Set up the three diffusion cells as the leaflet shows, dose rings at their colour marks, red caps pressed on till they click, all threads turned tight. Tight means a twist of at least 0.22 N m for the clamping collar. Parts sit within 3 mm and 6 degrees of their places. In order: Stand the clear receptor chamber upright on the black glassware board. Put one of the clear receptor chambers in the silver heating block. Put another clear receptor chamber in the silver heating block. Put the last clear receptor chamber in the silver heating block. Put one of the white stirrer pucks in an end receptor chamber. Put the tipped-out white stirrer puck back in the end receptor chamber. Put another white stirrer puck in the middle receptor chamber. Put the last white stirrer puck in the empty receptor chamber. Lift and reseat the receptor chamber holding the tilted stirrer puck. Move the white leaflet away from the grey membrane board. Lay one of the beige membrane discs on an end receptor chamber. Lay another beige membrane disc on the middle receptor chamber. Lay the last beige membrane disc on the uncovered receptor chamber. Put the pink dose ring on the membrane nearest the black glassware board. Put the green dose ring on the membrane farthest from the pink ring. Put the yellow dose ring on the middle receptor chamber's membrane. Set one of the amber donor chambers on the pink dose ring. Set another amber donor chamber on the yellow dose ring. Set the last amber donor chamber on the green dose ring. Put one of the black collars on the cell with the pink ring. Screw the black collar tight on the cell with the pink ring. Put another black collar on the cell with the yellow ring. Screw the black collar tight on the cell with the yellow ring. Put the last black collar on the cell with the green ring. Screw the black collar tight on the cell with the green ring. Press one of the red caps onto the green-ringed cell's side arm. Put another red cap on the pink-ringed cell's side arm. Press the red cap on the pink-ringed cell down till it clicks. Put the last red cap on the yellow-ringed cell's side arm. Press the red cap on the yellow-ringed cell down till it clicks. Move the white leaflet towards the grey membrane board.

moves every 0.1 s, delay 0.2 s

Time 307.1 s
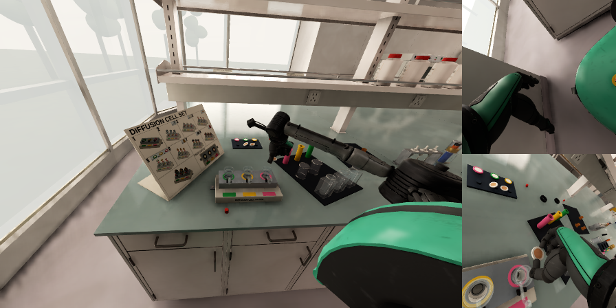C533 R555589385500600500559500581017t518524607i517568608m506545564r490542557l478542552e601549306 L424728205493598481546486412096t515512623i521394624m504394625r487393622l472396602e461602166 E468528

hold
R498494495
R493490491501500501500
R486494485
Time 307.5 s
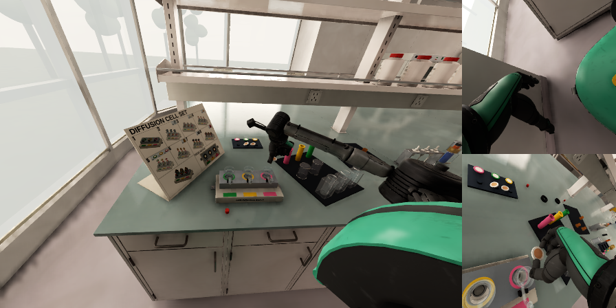C533 R554589384500600500559500581017t518524607i517568608m506545564r490542557l478542552e601549305 L424728205493598481546486412096t515512623i521394624m504394625r487393622l472396602e461602165 E468528

R482502480501500500500
R483504481501500501500
R488502485501500501500
R493500491501500501500
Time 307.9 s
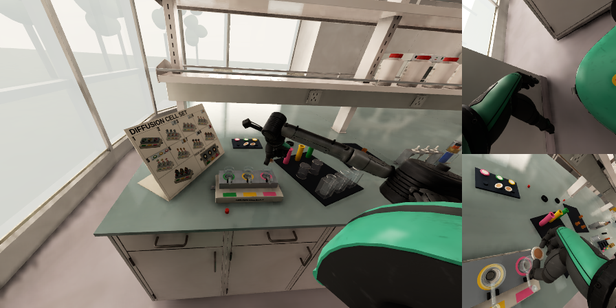C533 R548588378499600502559499581017t518524607i517568608m506545564r490542557l478542552e602549305 L424728205493598481546486412096t515512623i521394624m504394625r487393622l472396602e461602165 E468528

R496499495
hold
hold
hold
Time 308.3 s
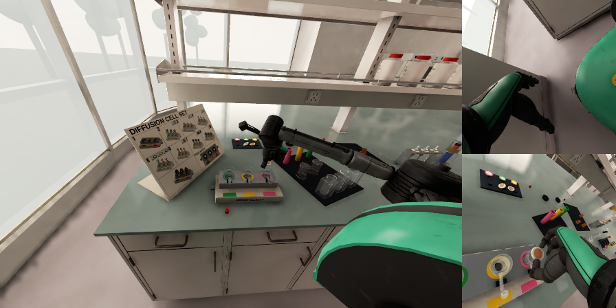C533 R546588375499600503559498580017t518524607i517568608m506545564r490542557l478542552e602549305 L424728205493598481546486412096t515512623i521394624m504394625r487393622l472396602e461602165 E468528

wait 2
R504506499499500499500
R508512499498500498500
R507515499
R504513500
R501509500
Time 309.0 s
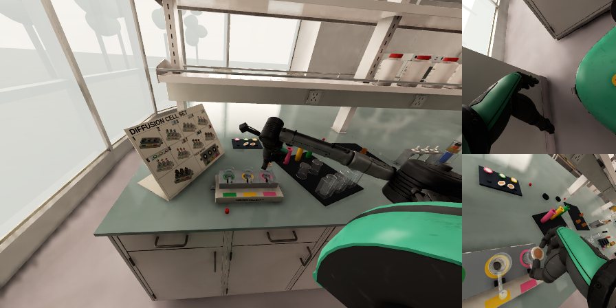C533 R547590375500600501559499581017t518524607i517568608m506545564r490542557l478542552e603548304 L424728205493598481546486412096t515512623i521394624m504394625r487393622l472396602e461602165 E468528

R500505500
hold
R500501500
R500500500
